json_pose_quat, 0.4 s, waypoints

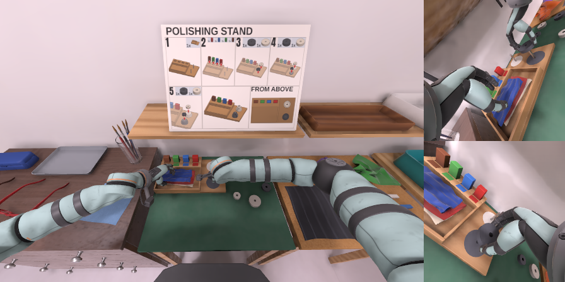R 497 -7 84, -1 10 -99, 100 1 -1, 45, tips 12 8 105, 18 66 105, 3 66 105. L 458 180 118, 22 -13 -97, -84 48 -26, 36, tips 13 -15 105, 18 -63 105, 3 -64 105. Base. Head 0 37. Camera 141 1 641, 72 0 -70, 0 -100 0
{"right": {"position": [0.497, -0.007, 0.084], "rotation": [0.040, -0.704, -0.708, -0.032], "gripper": 0.045, "thumb": [0.012, 0.008, 0.105], "index": [0.018, 0.066, 0.105], "middle": [0.003, 0.066, 0.105]}, "left": {"position": [0.458, 0.180, 0.118], "rotation": [0.063, -0.499, 0.857, -0.113], "gripper": 0.036, "thumb": [0.013, -0.015, 0.105], "index": [0.018, -0.063, 0.105], "middle": [0.003, -0.064, 0.105]}, "base": [0.000, 0.000, 0.000], "head": [-0.002, 0.650]}

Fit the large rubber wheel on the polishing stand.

{"right": {"position": [0.499, -0.007, 0.080], "rotation": [0.024, -0.705, -0.709, -0.026], "gripper": 0.030, "thumb": [0.013, 0.025, 0.103], "index": [0.018, 0.055, 0.103], "middle": [0.003, 0.059, 0.104]}, "left": {"thumb": [0.013, -0.014, 0.105], "index": [0.018, -0.064, 0.105]}}
